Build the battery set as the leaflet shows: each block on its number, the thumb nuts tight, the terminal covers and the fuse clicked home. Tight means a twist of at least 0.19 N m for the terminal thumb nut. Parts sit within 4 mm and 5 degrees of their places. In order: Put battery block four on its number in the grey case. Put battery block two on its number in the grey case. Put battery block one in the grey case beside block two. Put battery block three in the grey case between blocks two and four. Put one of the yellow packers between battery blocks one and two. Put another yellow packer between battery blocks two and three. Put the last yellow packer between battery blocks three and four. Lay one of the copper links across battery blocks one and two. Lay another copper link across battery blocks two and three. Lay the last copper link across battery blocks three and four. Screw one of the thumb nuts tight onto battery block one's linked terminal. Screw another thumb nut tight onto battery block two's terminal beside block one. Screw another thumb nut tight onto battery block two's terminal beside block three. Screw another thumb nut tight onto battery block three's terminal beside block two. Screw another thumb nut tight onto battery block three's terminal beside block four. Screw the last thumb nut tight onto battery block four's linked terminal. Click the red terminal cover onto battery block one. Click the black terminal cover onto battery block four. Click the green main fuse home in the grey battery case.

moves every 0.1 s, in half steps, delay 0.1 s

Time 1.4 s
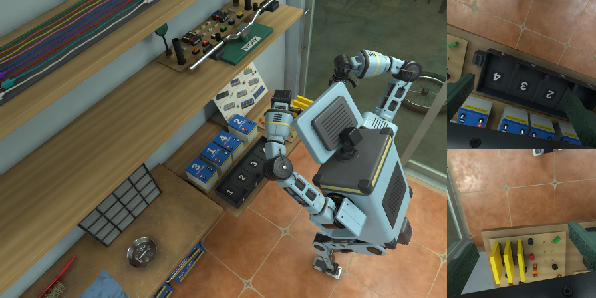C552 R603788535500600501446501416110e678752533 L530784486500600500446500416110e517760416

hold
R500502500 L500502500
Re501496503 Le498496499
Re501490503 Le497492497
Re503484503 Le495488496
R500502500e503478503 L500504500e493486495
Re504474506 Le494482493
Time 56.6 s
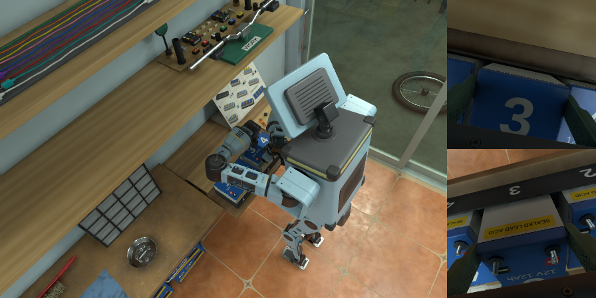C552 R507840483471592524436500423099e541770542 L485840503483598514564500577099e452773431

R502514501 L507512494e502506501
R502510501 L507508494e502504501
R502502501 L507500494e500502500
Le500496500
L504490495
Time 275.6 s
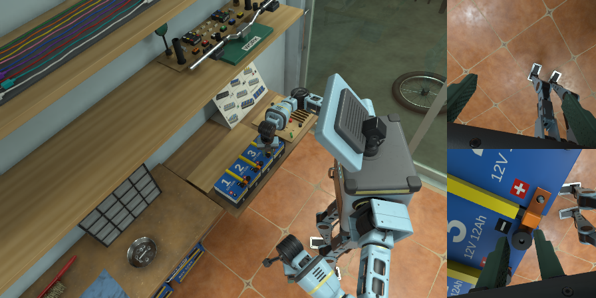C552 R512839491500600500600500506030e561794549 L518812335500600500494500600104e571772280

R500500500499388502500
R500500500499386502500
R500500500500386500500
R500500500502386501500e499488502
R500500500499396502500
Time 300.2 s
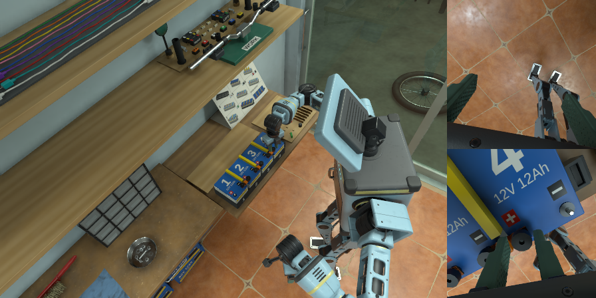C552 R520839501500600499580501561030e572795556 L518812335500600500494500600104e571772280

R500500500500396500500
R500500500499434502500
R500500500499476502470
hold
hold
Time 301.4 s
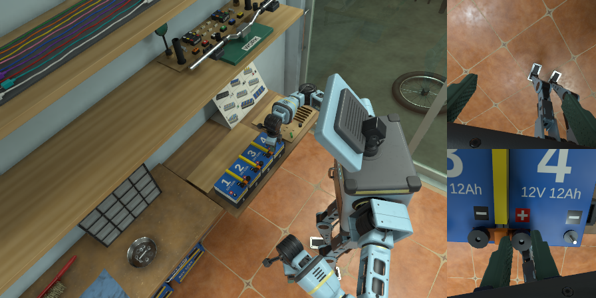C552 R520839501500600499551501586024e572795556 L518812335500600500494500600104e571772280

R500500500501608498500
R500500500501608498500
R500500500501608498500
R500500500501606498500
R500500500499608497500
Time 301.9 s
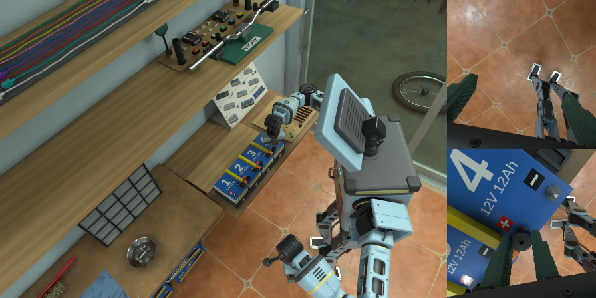C552 R520839501499600500600501502024e572797556 L518812335500600500494500600104e571772280

R500500500499608497500e501500498
R498500499499608497500
R498500499499608497500
R498500499498608499500
R498500499498608499500
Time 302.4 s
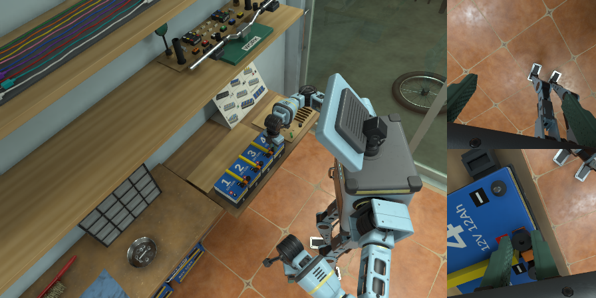C552 R520839501500600500555501416024e572798555 L518812335500600500494500600104e572772280

R498500499498608499500
R498500499498608499500
R498500499497608501500
R498500499497608501500e503502503
R498500499498608499500
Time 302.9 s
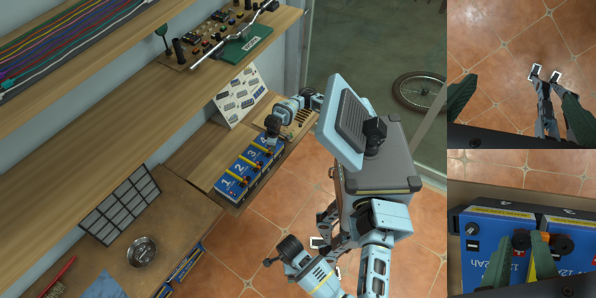C552 R520839501500600500457500410024e572800555 L518812335500600500494500600104e572772280

R498500499498610499500
R497500501499608502500
R497500501499600502500
R497498501500564500500
R499498502500522500500
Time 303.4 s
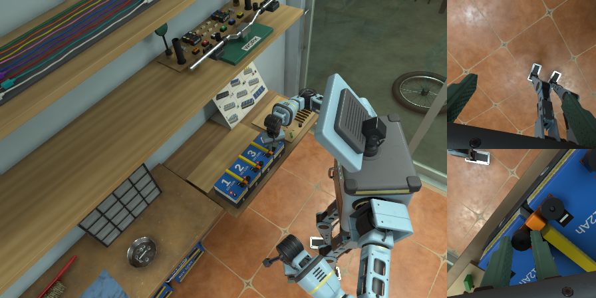C552 R520839501500600500401500487024e572802554 L518812335499600500494500600104e571772280

hold
hold
R499498502500498500510
R499498502500498500506
R500500500
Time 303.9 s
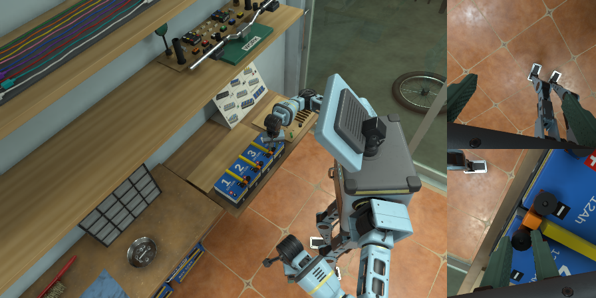C552 R520839501500600499400500497030e572802554 L518812335500600500494500600104e571772280

hold
R501502498500492500500
R500500500501454503500
R500500500501410503500
R500500500500390500500
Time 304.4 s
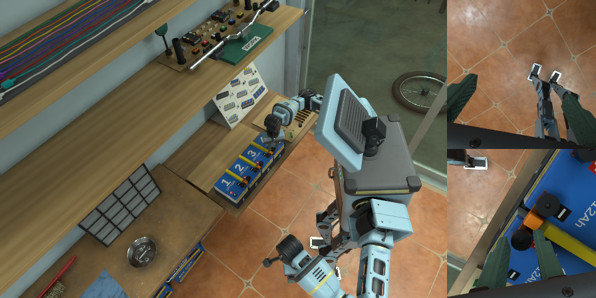C552 R520839501499600500402499482030e572802554 L518812335500600500494500600104e571772280

R500500500500388500500e498486504
R500500500500386500500
R500500500502384501500
R500500500499386502500
R500500500500388500500
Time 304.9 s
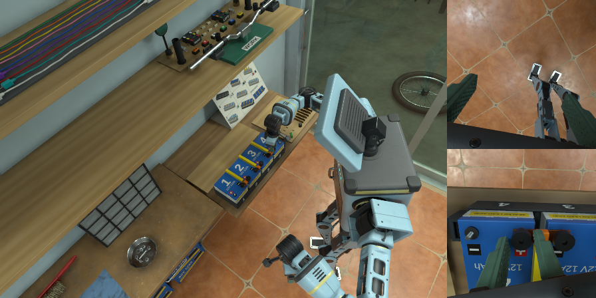C552 R520839501500600500468500405030e572800555 L518812335500600500494500600104e571772280

R500500500500386500500
R500500500500386500500
R500500500501386503500e501486503
R500500500501386503500
R500498500500388500500
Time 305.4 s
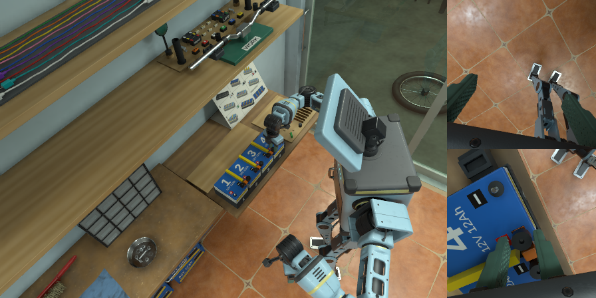C552 R520839501500600500568500426030e572798556 L518812335500600500494500600104e571772280

R500500500500388500500
R500500500499386502500
R500500500499388502500
R500500500502388501500
R500500500502388501500
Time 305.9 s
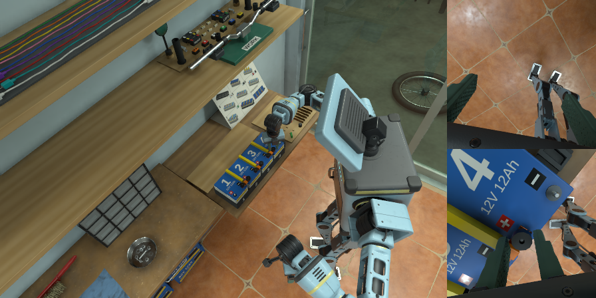C552 R520839501500600499597501524030e572796556 L518812335500600500494500600104e571772280

R500500500500386500500e500488504
R500500500499386502500
R500500500499386502500
R502500501500394500500
R500500500500436500500
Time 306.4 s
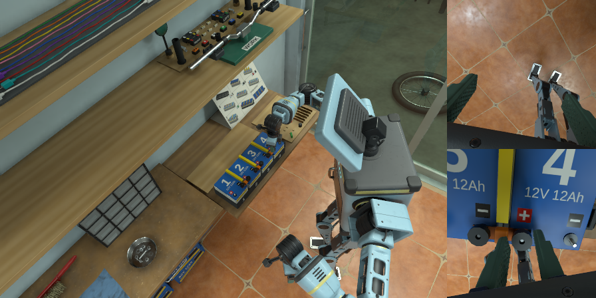C552 R520839501500600499536501593030e572794556 L518812335500600500494500600104e571772280

R500500500500478500470
hold
R500500500
hold
hold
hold
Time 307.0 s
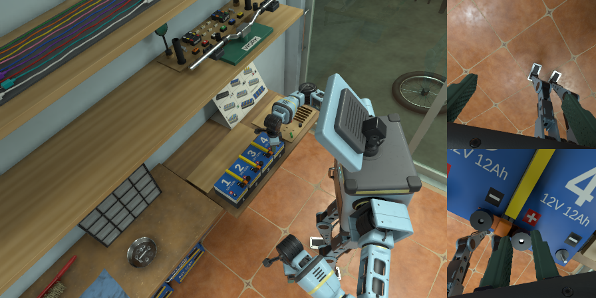C552 R520839501500600500497500600024e572794556 L518812335500600500494500600104e571772280

R500500500500546500500
R500500500500590500500
R500500500500606500500
R500500500500606500500
R500498500500608500500
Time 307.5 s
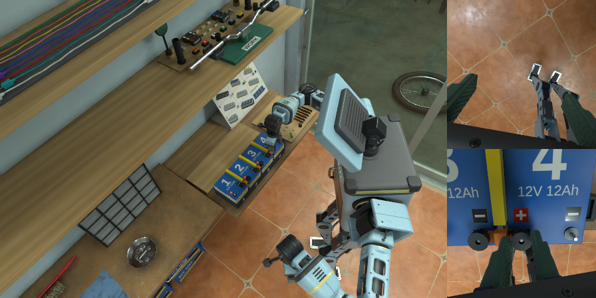C552 R520839501500600500557501582024e572795556 L518812335500600500494500600104e571772280

R500498500501608498500e498498499
R500498500499608497500
R500498500498608499500
R500498500501606498500
R500498500501608498500
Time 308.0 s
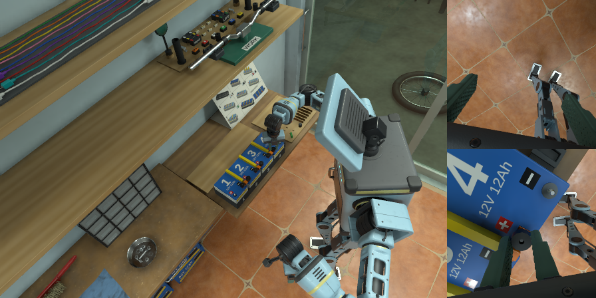C552 R520839501499600499600501495024e573796556 L518812335500600500494500600104e572772280

R500498500499608497500
R500498500499606497500
R500498500498608499500
R500498500498608499500
R500498500499608497500e498500499
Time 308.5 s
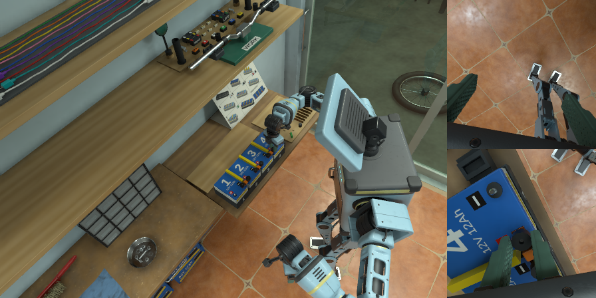C552 R520839501499600500548500412024e572798555 L518812335500600500494500600104e572772280

R500498500499608497500
R500498500498608499500
R500498500498608499500
R500498500498610499500
R500498500498608499500
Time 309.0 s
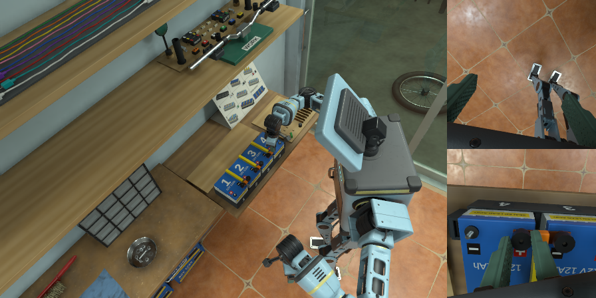C552 R520839501500600500451500413024e572800555 L518812335500600500494500600104e571772280

R500498500500608500500
R500498500499600502500
R500498500499564502500
R500498500500526500500
hold
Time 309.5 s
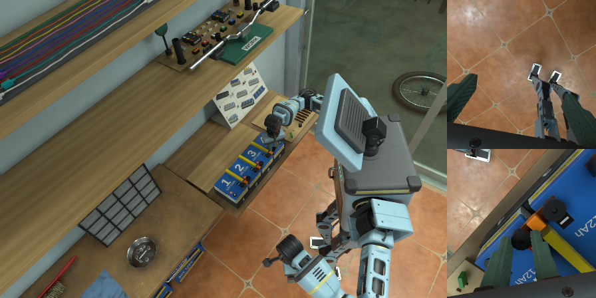C552 R520839501499600500404499473023e572802554 L518812335500600500494500600104e572772280

hold
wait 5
R498498499500520500500e499494502
R498498499500538500500
R498498499497530501500
hold
